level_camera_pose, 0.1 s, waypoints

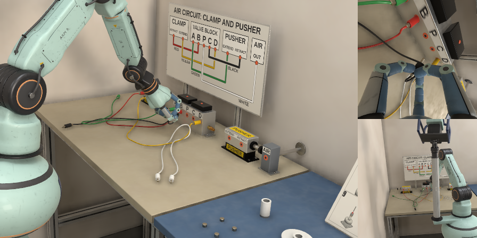R 13 604 1693, 57 77 29, 75 -35 -56, 3, tips 0 -14 134, 1 1 127, -8 10 133. Base. Camera 671, 2 34 94, 100 -4 0
R503651673557577529575465444003t500500500i500500500m500500500 B500500500

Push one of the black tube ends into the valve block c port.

R499650671550581532584466457000t500507495i500500501m506491494
